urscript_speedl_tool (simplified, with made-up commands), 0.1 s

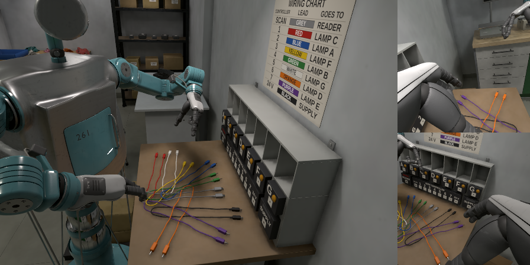R -180 397 430, -6 85 52, 97 -8 24, 96, tips 15 -12 123, 21 106 124, 4 106 125. L -39 398 804, -39 85 -35, -57 8 82, 72, tips 15 12 123, 15 -105 124, 6 -44 75. Base. Camera 692, 1 46 89, 100 -3 0

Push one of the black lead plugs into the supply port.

right: speedl(in_tool([0.000, 0.000, 0.000, 0.00, 0.00, 0.00]), a=5)
right: rq_move(0)
right: set_thumb([0.000, 0.000, 0.000])
right: set_index([0.000, 0.000, 0.000])
right: set_middle([0.000, 0.000, 0.000])
left: speedl(in_tool([-0.024, -0.037, 0.020, 0.05, -0.19, 0.15]), a=5)
left: rq_move(69)
left: set_thumb([0.000, -0.024, 0.010])
left: set_index([0.001, 0.051, 0.008])
left: set_middle([0.000, 0.000, 0.000])
set_base([0.000, 0.000, 0.00])
